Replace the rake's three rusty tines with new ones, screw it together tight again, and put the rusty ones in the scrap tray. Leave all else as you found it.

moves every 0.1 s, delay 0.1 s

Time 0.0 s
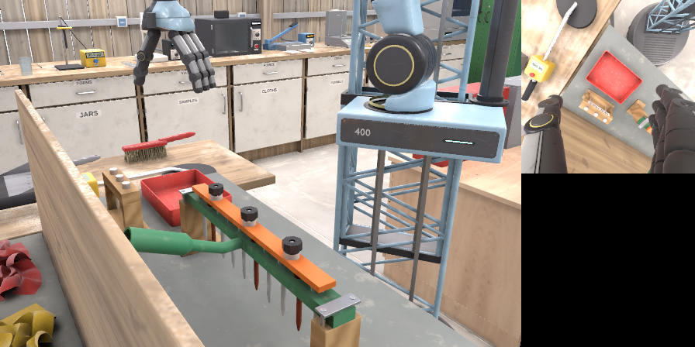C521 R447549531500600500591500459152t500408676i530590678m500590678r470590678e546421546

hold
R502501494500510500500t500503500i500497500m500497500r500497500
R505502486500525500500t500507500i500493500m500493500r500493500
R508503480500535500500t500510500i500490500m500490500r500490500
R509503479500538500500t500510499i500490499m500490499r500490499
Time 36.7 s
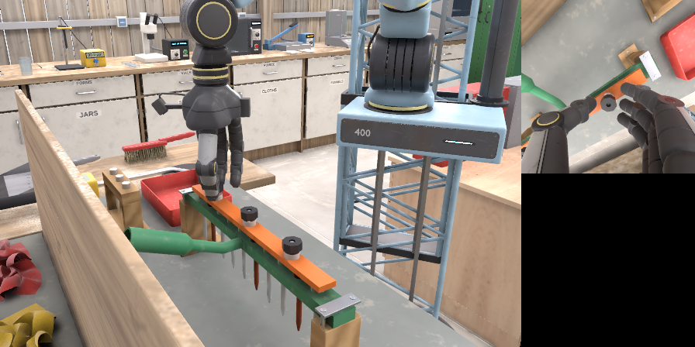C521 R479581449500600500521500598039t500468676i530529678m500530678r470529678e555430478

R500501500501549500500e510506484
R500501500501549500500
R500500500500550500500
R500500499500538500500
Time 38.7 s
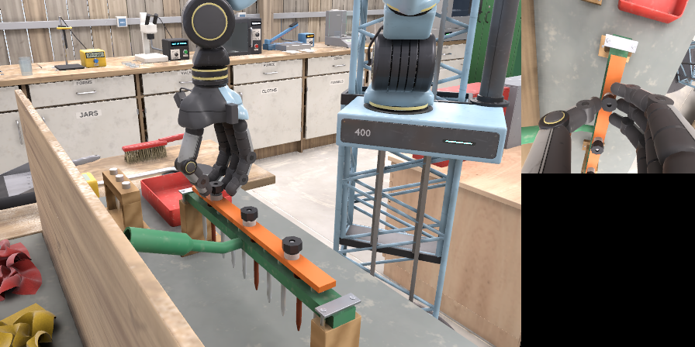C521 R479582448500600500571500571023t500478675i530512675m500524678r470512675e561433469

R501499501500450500500
R500499501500450500500m500486496
R500499502499450500500m500485496
R500499502499450500500
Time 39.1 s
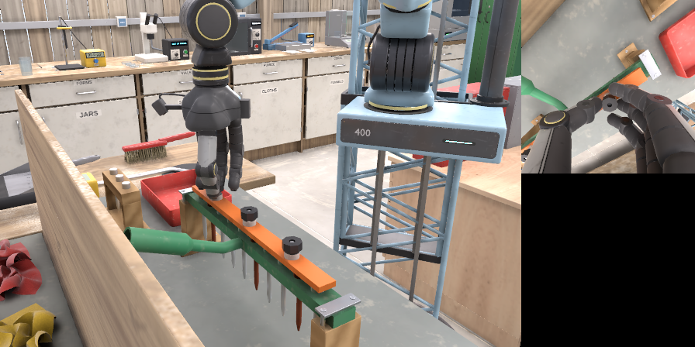C521 R479582448500600501506499600022t500478675i530509674m500524678r470510675e556431477

R499499502500451500500
R499499501500451500500
R499499501499451500500
R498499501499450500500
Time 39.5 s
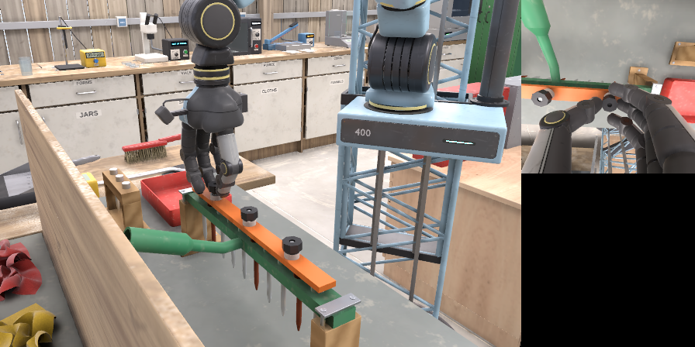C521 R480581448500600501439499580022t500478675i530509674m500524678r470510675e552429483

R498499500499450500500
R498499500500451500500
R498499500500451500500
R498499499499451500500
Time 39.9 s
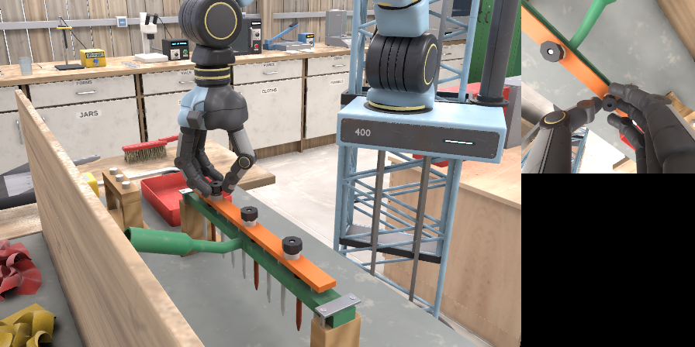C521 R480581449500600501402500520022t500478675i530509674m500524678r470510675e548428488

R498499499499452500500
R498499499500453500500
R498500498500453500500
R498500498500452500500
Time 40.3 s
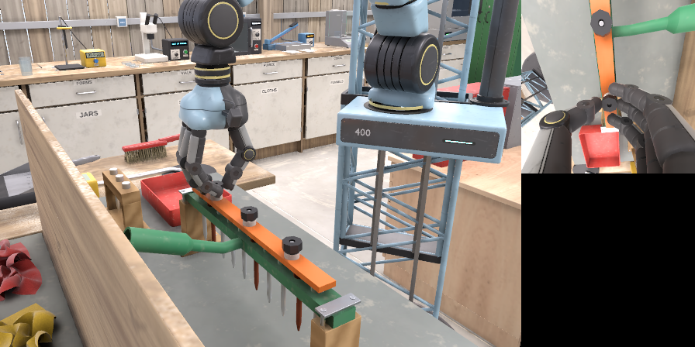C521 R479581449499600500411500453022t500478675i530509674m500524678r470510675e545427493

R499499498500452500500
R499499498500453500500
R499500498500453499500
R500500497500452499500
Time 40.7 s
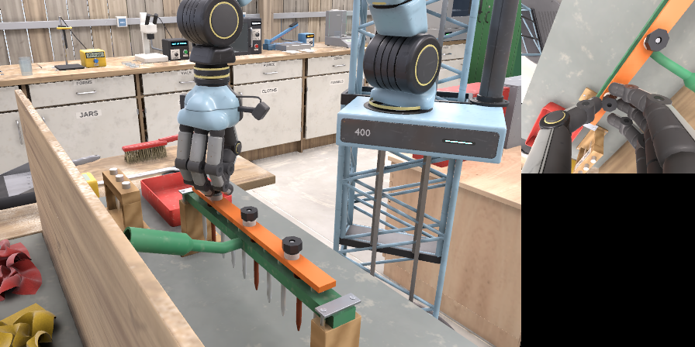C521 R479581449499600500461500408022t500478675i530509674m500524678r470510675e541427498

R500499497500452500500
R501499498500453500500e489501513
R501500498500453500500
R501500498500452500500
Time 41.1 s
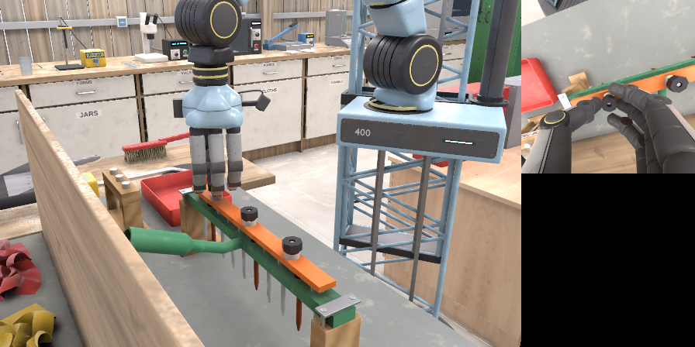C521 R479581449500600500528500404022t500478675i530509674m500524678r470510675e537427502

R502500498500450500500
R502500499501450500500
R502499499501451500500t500516494i500499500m500484495r500499500
R502499499500451500500
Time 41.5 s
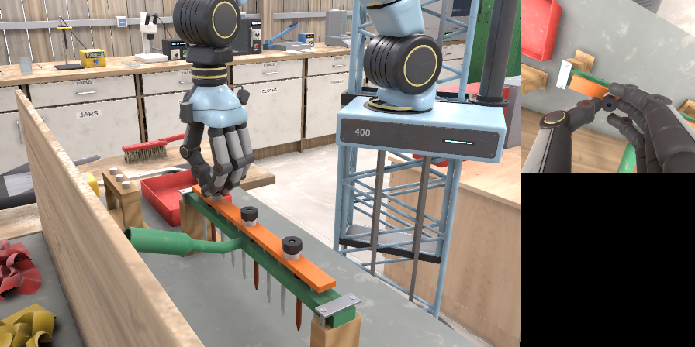C521 R479581449500600500584500445022t500478675i530509674m500524678r470510675e533428507

R502499500500450500500
R502499500500450500500
R502499500501451500500
R502499501501451500500
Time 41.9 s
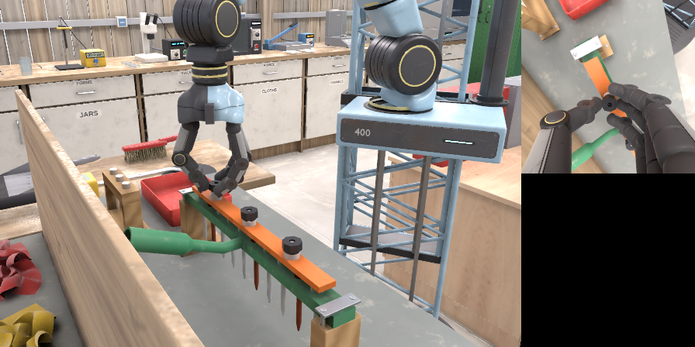C521 R479581448500600500599500514022t500479675i530508674m500524679r470509674e529429512

R501499501500451500500i500499500m500483494r500499500
R501499501500452499500
R501499501500460499500e487505516
R501500501500477500500m500482494
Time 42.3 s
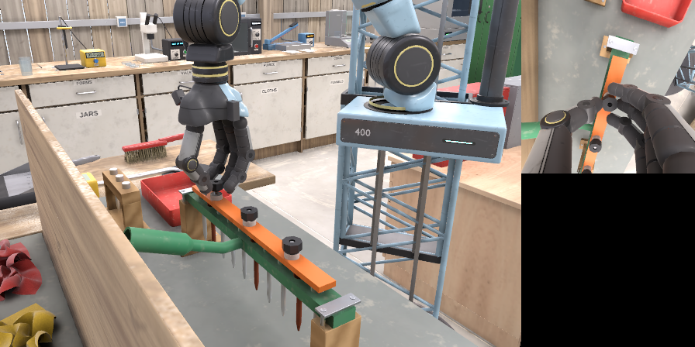C521 R479580448500600500568500574022t500479675i530508674m500524679r470508674e524430517

hold
hold
hold
R500491502e502499507
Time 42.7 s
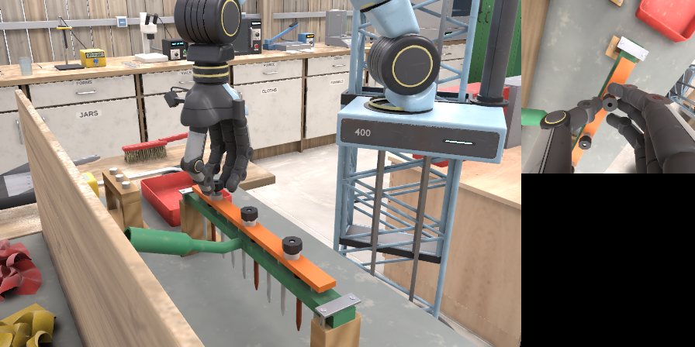C521 R479580448500600500558500582022t500479675i530507674m500524679r470508674e523431520

R501482502500503500500t500512496i500501501m500483494r500501501e505496513
R503476504500515500500t500511497i500502501m500484495r500502501e511493515
R508476505500529500500t500509497m500485495e521489508
R515482509500541499500i500502501m500484495r500502501
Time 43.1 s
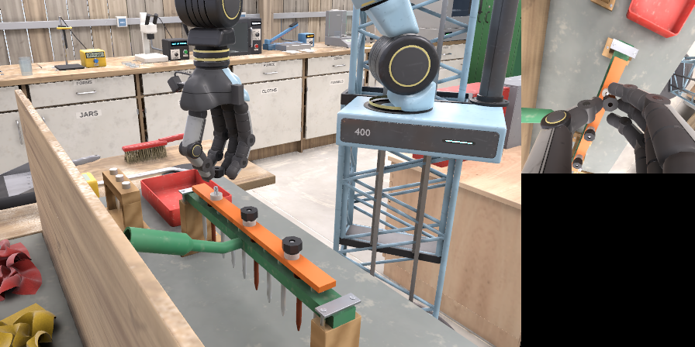C521 R480573449500600500569500573022t500479675i530509675m500525679r470509675e525429524

R521487514500548499500t500508498
R524493516500551500500
R523497516500550500500i500501500r500501500
R523501515500549499500t500509497r500499500
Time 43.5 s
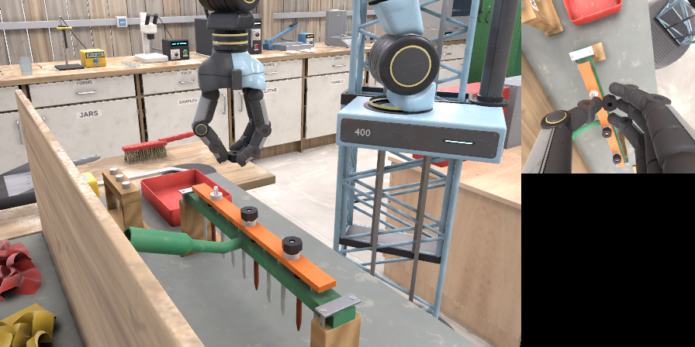C521 R488568455500600500599500512023t500478676i530510676m500524679r470511676e541423523

R522505515500548499500i500499500
R520510513500546500500i500499500r500499500
R517514511500544500500
R513517509500542499500
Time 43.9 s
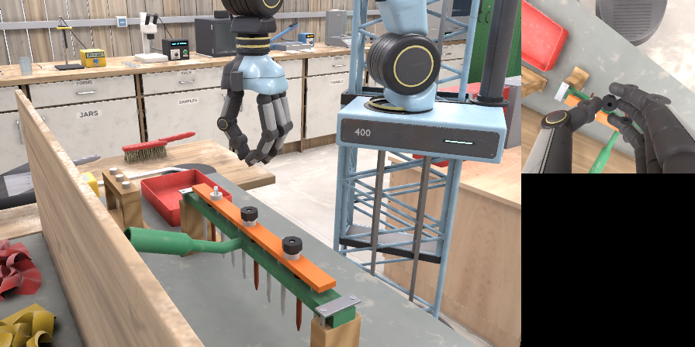C521 R497571461500600499584500446023t500478676i530510676m500524679r470510676e552419521

R510519507500541499500
R508521505500541499500
R507522504500541500500
R505522504500540500500
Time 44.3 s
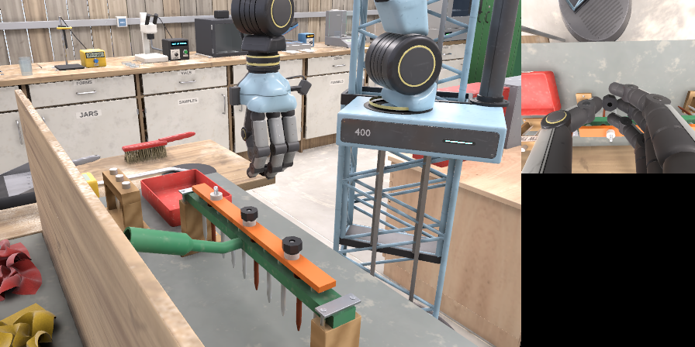C521 R501580464500600500539499408023t500478676i530509676m500524679r470510676e551420518

R504522503500540500500
R504523502500540500500
R503524502500541500500
R502523501500542500500
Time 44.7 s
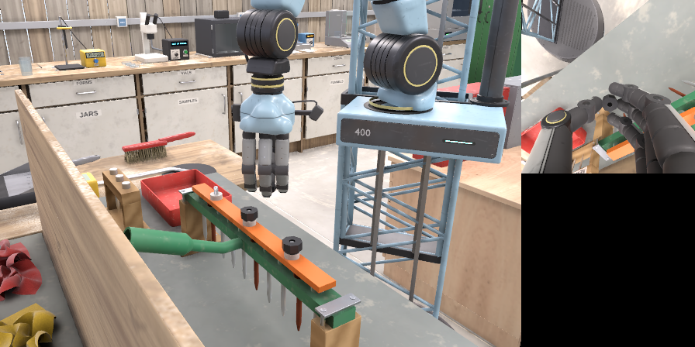C521 R503589465500600500481500402023t500478676i530509676m500524679r470510676e546422512

R502524501500543500500
R502525501500544500500
R501527500500539501500
R500530500500528501500
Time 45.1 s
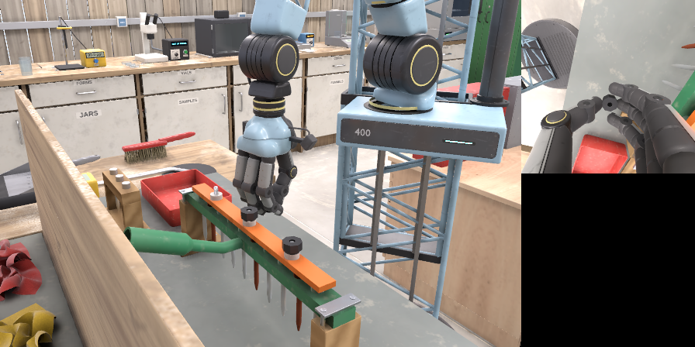C521 R504600465500600500427500432023t500478676i530509676m500524679r470510676e540426503

R500533500500515500500
R500535500500506500500
R499532500
R500527500
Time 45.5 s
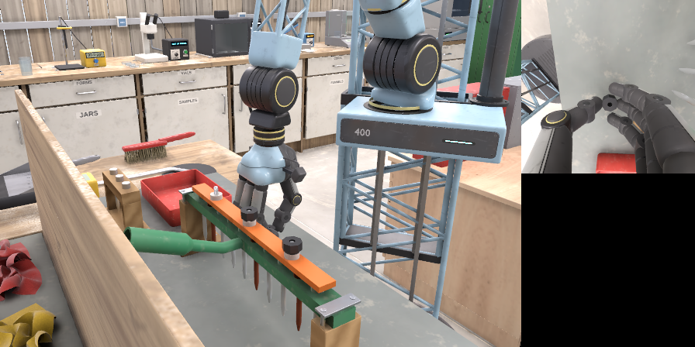C521 R504614465500600500415501448023t500478676i530509676m500524679r470510676e531433491

R500519500
R500509500
hold
hold
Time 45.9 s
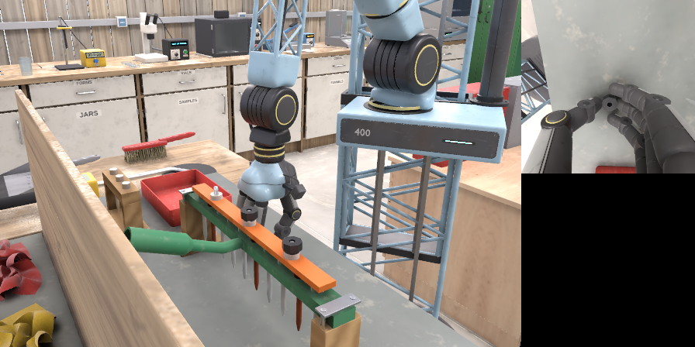C521 R504620465500600500415500448022t500478676i530509676m500524679r470510676e525439485

Rt500507498m500488497r500501500
Rt500503499m500496499r500501500
Rt500499500m500501500
Ri500501500
Rt500499500i500502500m500501500r500501500
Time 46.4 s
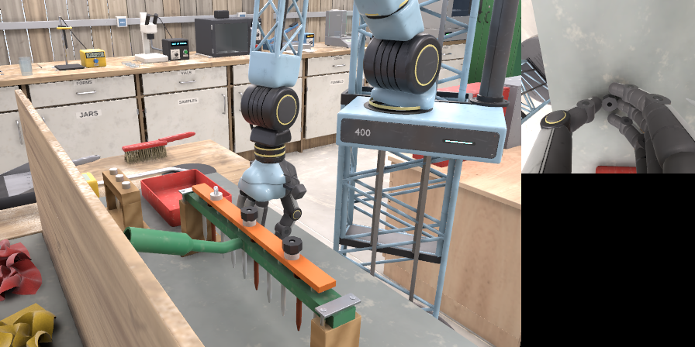C521 R504620465500600500415500448025t500477676i530509676m500525679r470511676e525439485

Rt500499500m500501500r500502500
Rt500497500i500503500m500503500r500503500
Rt500493500i500509501m500506500r500509501
Rt500488500i500516502m500510500r500515502
Rt500488500i500515502m500510500r500514502
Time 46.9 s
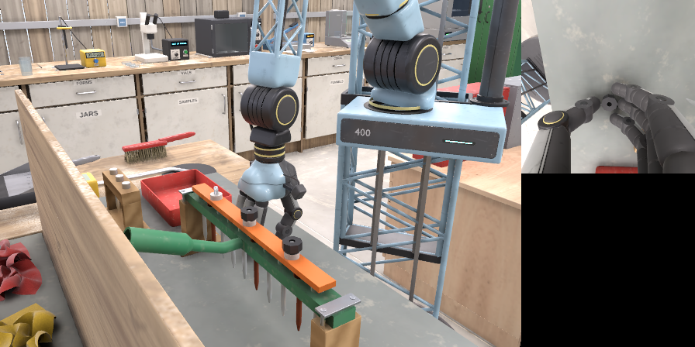C521 R504620465500600500415500448032t500473676i530516676m500529679r470517677e525439485

Rt500490499m500508499
Rt500496500
R500499500t500502500i500502500m500500499r500502500
R500491500t500505500m500496500r500502500
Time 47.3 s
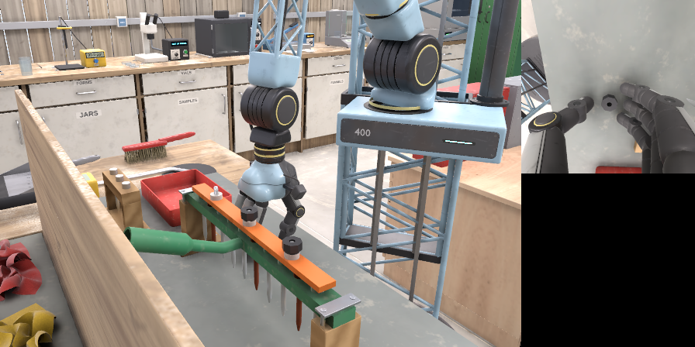C521 R504620465500600500415500448051t500463676i530528678m500538678r470528678e525439485

R500481500i500501500m500494500
R500469500m500494500
R501460501500502500500e528475532
R501457500500513500500m500497500e534475531
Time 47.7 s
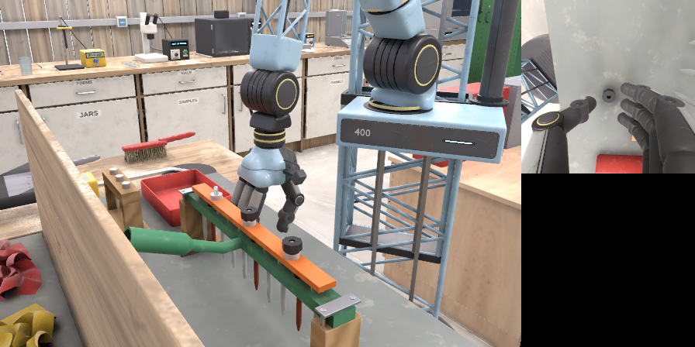C521 R504611465500600500415500448041t500467676i530529678m500531678r470530678e531434490

R500458500500526500500e538478523
R500462497500536499500
R499464496500542499500
R498467494500544500500
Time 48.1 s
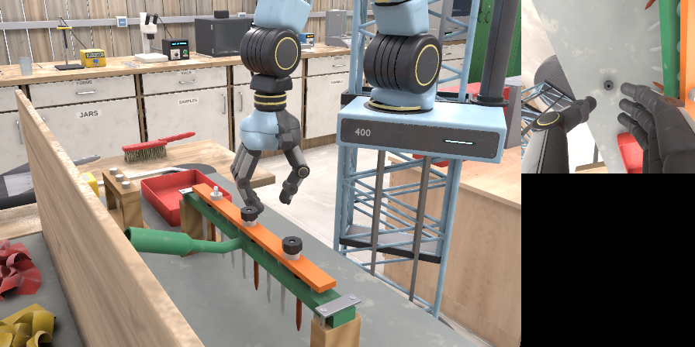C521 R504594465500600500401500485038t500468676i530529678m500529678r470530678e546424501

R499468492500543500500
R499470490500542500500
R497472488500541499500
R496475485500540499500
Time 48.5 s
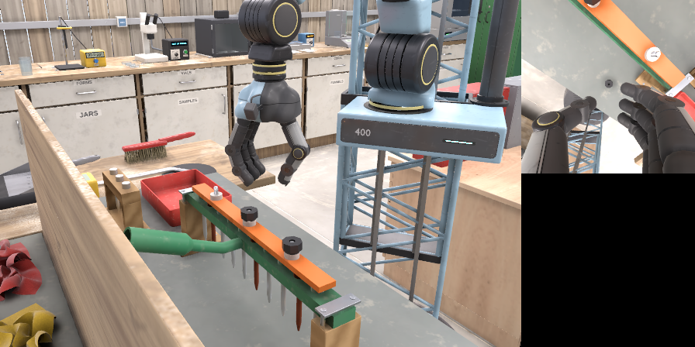C521 R503580461499600500411499546038t500468676i530529678m500529678r470530678e558420505

R495478480500539500500
R495482477500540500500
R495485474500540500500
R494490472500540500500
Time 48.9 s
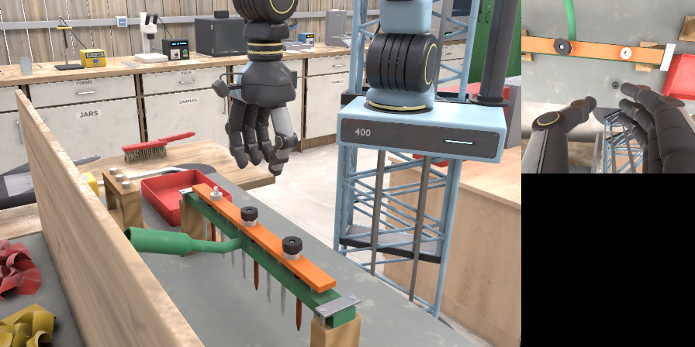C521 R501572453500600500452500588038t500468676i530529678m500529678r470530678e563419506

R494495471500540500500
R493499470500540500500
R493501469500540499500
R494501469499540500500
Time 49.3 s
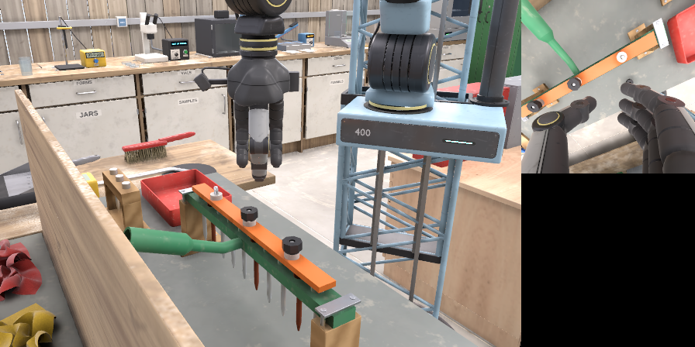C521 R498570441500600501508499600038t500468676i530529678m500529678r470530678e562421498

R495502476500532500500
R497502485500522500500
R497502490499515500500
R498502491499513500500
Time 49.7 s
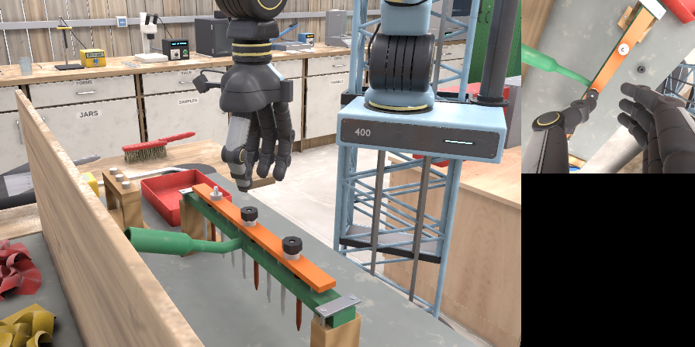C521 R496570431500600501548499588038t500468676i530529678m500529678r470530678e561424489

R498502491500513500500e498503494
R498502490500513501500
R498502491500513500500
R498503491500512500500e508505482
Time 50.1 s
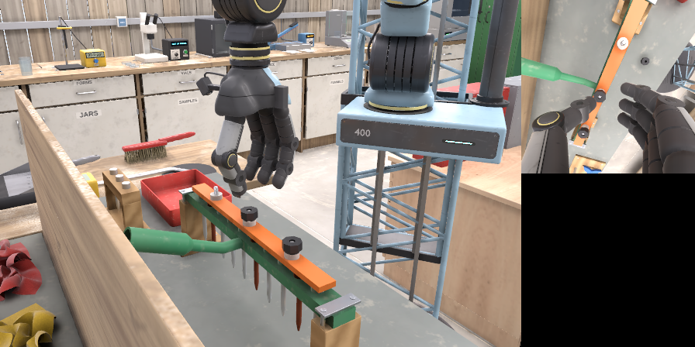C521 R496571427500600500564500577038t500468676i530529678m500529678r470530678e561426486

R498505492500512500500e516508474
R499506493500512500500e521510471
R500507495500512500500e522512471
R499507495500512500500e522513471
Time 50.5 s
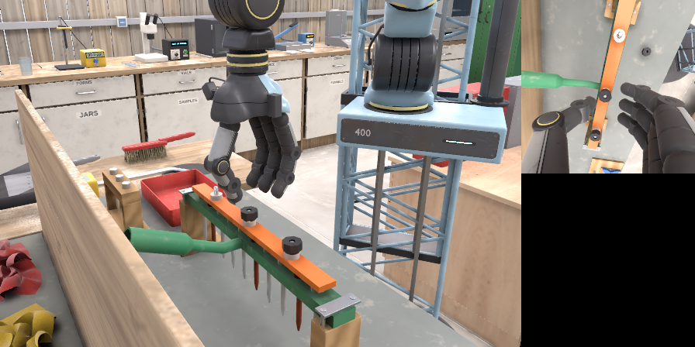C521 R495573424501600500577499564038t500468676i530529678m500529678r470530678e566429476

R499505495500509501500e517510478
Re508504489
hold
hold
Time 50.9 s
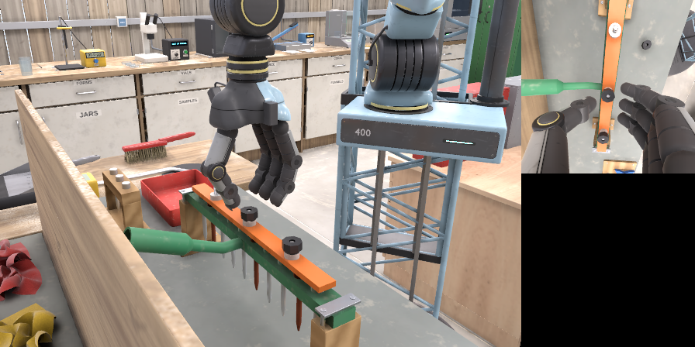C521 R495575423500600500583500556038t500468676i530529678m500529678r470530678e573433467

R500501500
R500508500e502506491
R499515501e505511482
R499518500e506514478
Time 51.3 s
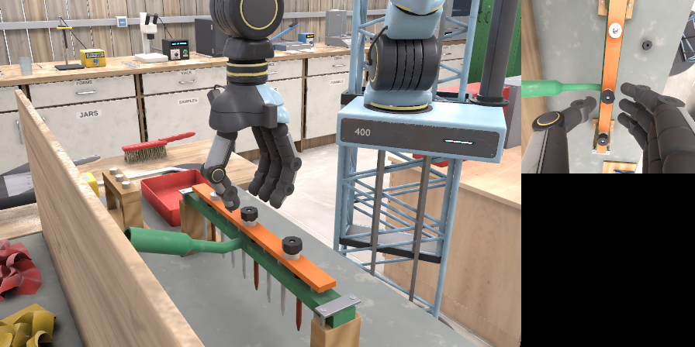C521 R495577423500600500583500556038t500468676i530529678m500529678r470530678e573433466

R500516500e506513480
R500510500e504508488
Re502503496
hold
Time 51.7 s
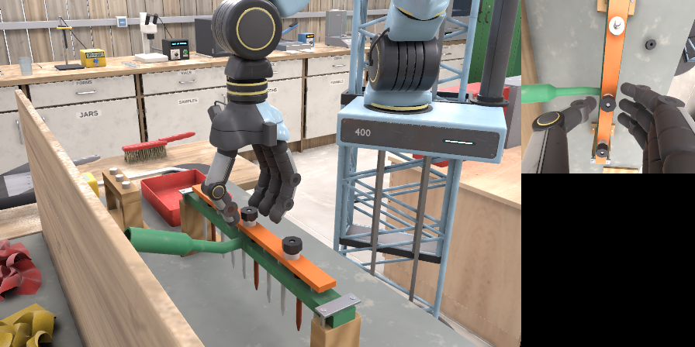C521 R494583423500600501583500556038t500468676i530529678m500529678r470530678e575438458

hold
R500500500500498500500t500501500i500499500r500498500e502501498
R500500500500497500500t500505500i500495500m500496500r500495500e504502496
R501500500500497500500t500508500i500492500m500492500r500491500e505503495
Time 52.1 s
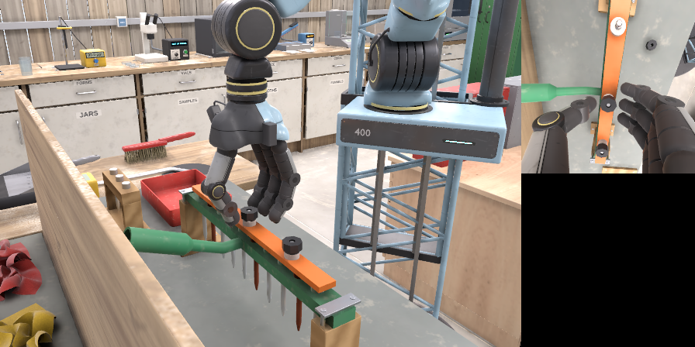C521 R494583423500600500582500557038t500468676i530529678m500529678r470529678e576438458

R500499500500497500500t500511500i500490500m500490500r500490500e505503496
R500500500500496500500t500502500i500500501m500501500r500499500e502502498
R500500500500494500500t500504498i500499499m500499499r500499499e499500500
R500500500500486500500t500510496i500496498m500494498r500496498
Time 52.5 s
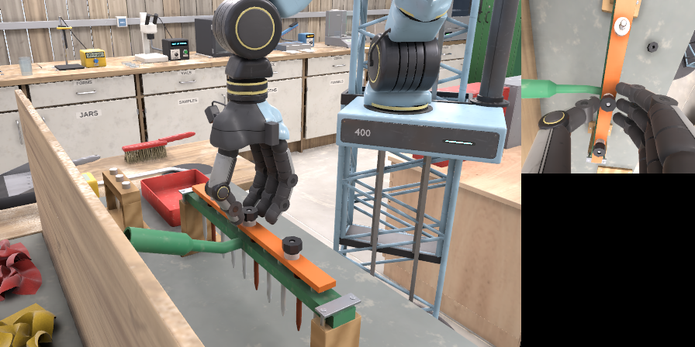C521 R494583423500600500579500562027t500475676i530522678m500525678r470521678e577439457

R500500501500476500500t500517493i500492497m500490497r500492497e487492512
R500499501500464500500
R500499501500454500500t500516494i500494498m500490497r500494498
R501499501500449500500i500496499m500489497
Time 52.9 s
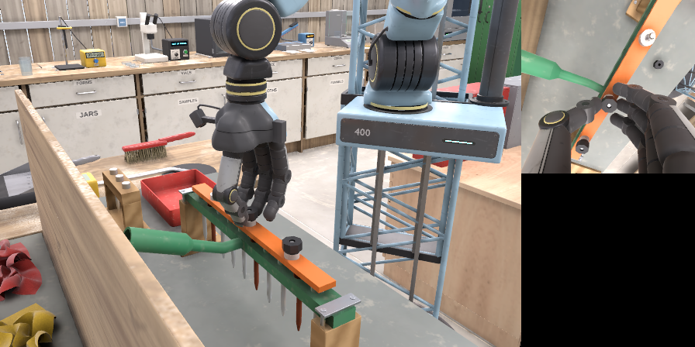C521 R494583423500600501548500588022t500478674i530515675m500523677r470515675e573437460

R501499501500448500500r500497500
R501499502500449500500i500498500m500487497
R500499502500450500500
R500499502500450500500r500499500
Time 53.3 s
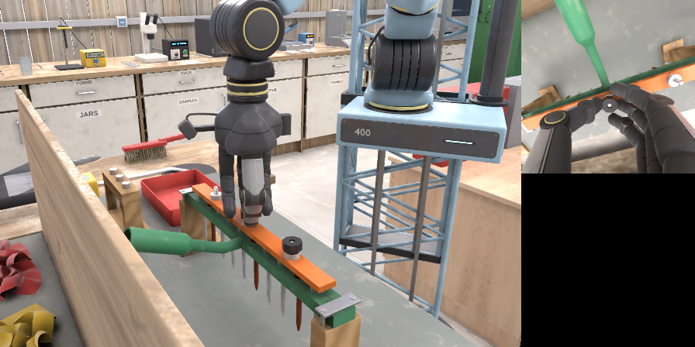C521 R494583423499600501476499597021t500479674i530512675m500524678r470511675e566434467

R499499502500450500500t500515495i500499500m500486496
R499499502500451500500r500499500
R499499501500451500500
R498499501500451499500t500516494i500499500m500485496r500499500
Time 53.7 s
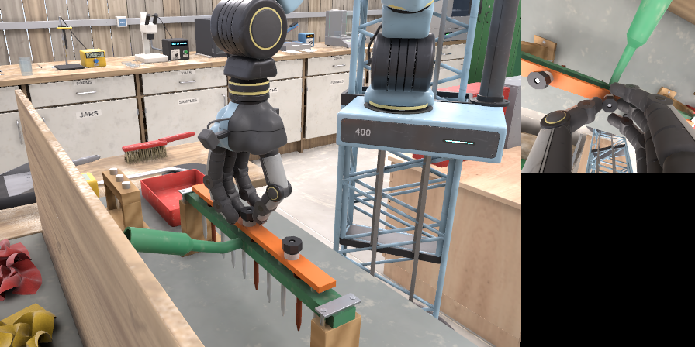C521 R495583423499600501418499558021t500479675i530511675m500524678r470511675e560431472

R498499501499451499500r500499500
R498499501499450500500i500499500
R498499501500450500500r500499500
R498500500500451500500m500485495
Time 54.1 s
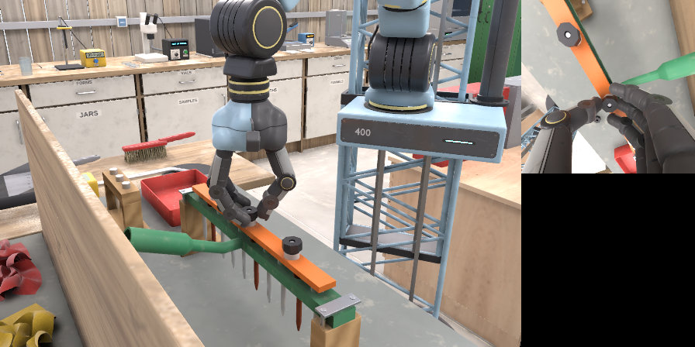C521 R495582423500600500401500490021t500479675i530510675m500524679r470510675e555430478

R497500499500451500500
R497499499500451500500
R498499499500451500500
R498499499500450500500
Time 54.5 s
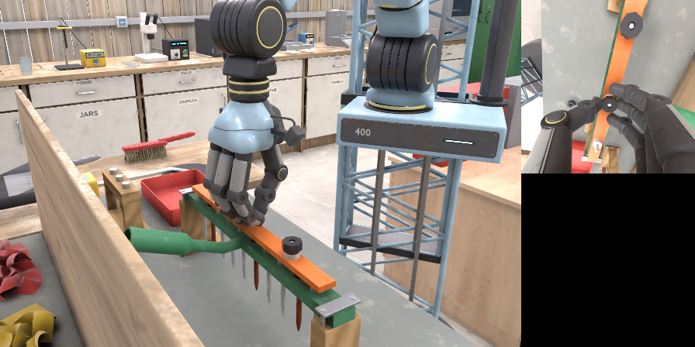C521 R495582424500600500431500427021t500479675i530510675m500524678r470509675e550430482

R498500498500450500500
R498500498500451500500
R499499498500451500500
R499500498500450500500
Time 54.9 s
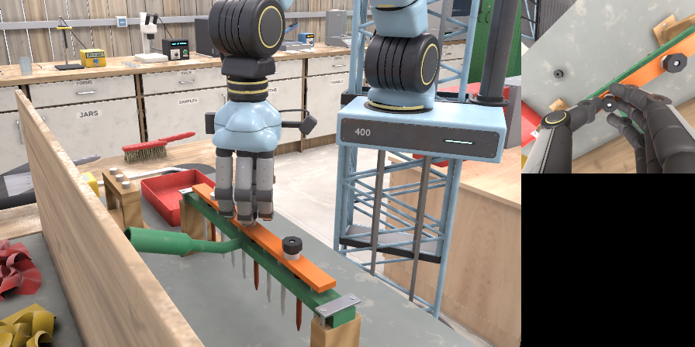C521 R495582424500600500496500400021t500479675i530510675m500524678r470509675e544429486

R499500498500450499500
R500499498500451499500
R500500498500451500500
R501500498500451500500
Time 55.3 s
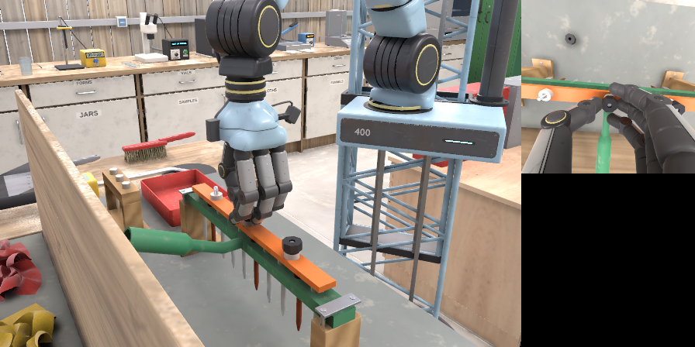C521 R494582424500600500562500422021t500479675i530510675m500524678r470509675e539430491

R501500498500450500500
R501500498500450500500
R502500499500450500500
R502500499500451500500
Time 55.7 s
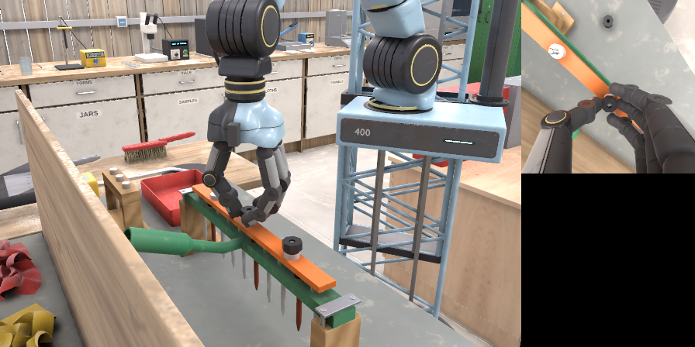C521 R494582423500600500598500482021t500479675i530510675m500524678r470509675e533431495

R502500500500451500500
R502500500500451500500
R502500500500450500500
R502500501500450500500
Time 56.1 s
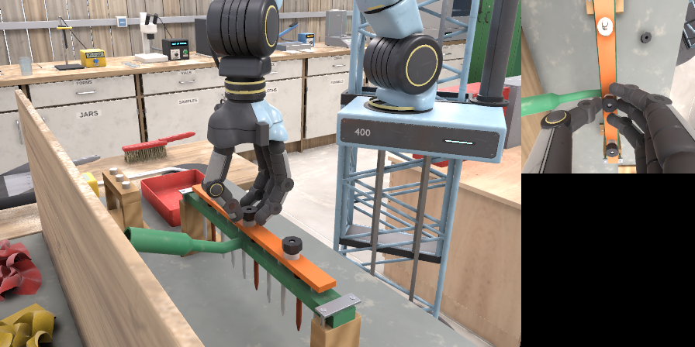C521 R494582423500600500586500550021t500479675i530510675m500524678r470509675e527432499

R501500501500449500500
R501500501500459500500
R501500502500479500500
hold
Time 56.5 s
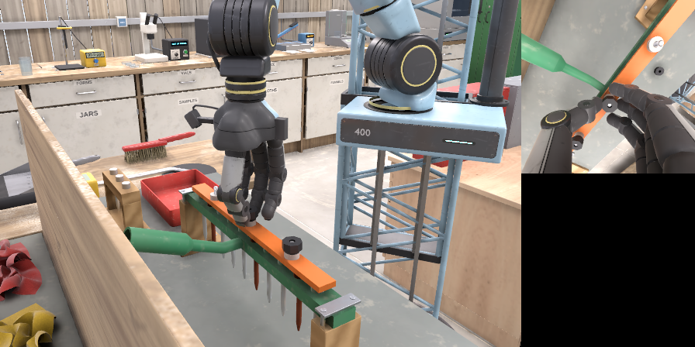C521 R494582422500600500540500592021t500479675i530510675m500524678r470509675e520435504

hold
R500500500500500500500
hold
Rt500516494i500499500m500483494r500499500
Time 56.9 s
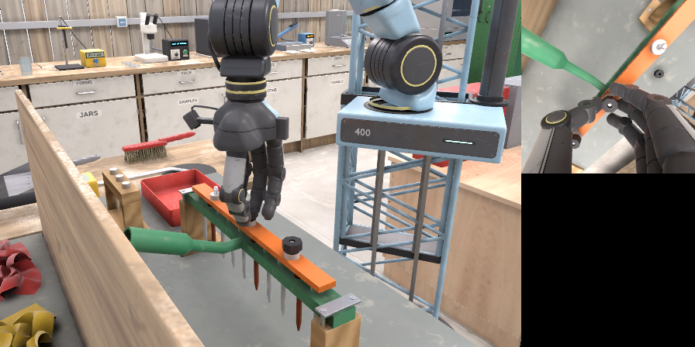C521 R494582422500600500538500592021t500480675i530510675m500524678r470509675e520435504

hold
R500500500
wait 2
Ri500499500m500481494
Rt500514495
R500500502500501500500t500507498m500491498
R501500503500503500500t500500499i500501500m500500501e498500503
R501500503500504500500t500500499m500501500r500501500e498500504
